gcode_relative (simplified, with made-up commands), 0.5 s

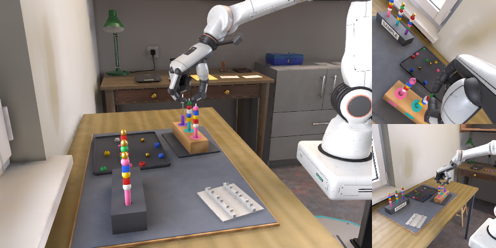R 596 -15 149, 0 0 -100, 92 40 0, 4, tips 25 48 155, 26 84 158, 9 63 93, -14 60 83, -31 58 75. Base. Camera 623 981 427, -2 -94 -33, -100 2 0

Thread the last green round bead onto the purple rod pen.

G91 G1 X29.5 Y24.8 Z23.2 A0.5 B-0.8 C-1.5 S6.9
M100 (index) -0.5 1.3 -0.6
M100 (middle) 0.0 -0.7 8.5
M100 (ring) 0.3 -1.8 8.1
M100 (little) 0.4 -3.3 6.9
